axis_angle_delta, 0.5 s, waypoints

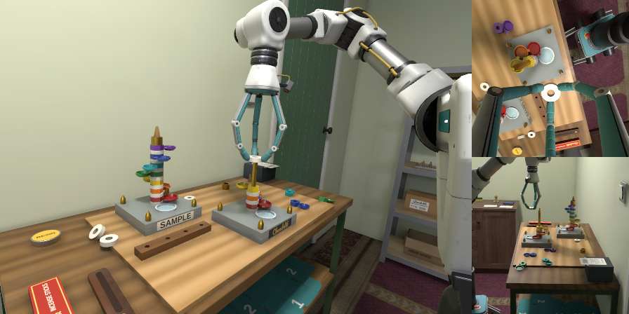R 429 10 212, 1 1 -100, -58 81 0, 29, tips 0 -20 199, 18 11 199, -19 11 199. Base. Camera 153 497 310, 55 -81 -18, -82 -57 7

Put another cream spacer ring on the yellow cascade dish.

position: 3.5 -6.9 3.1; rotation: -0.04 0.03 -1.00 5.6; gripper: 1.4; thumb: 0.0 0.9 -0.2; index: -1.3 -0.8 -0.5; middle: 1.4 -0.6 -0.4
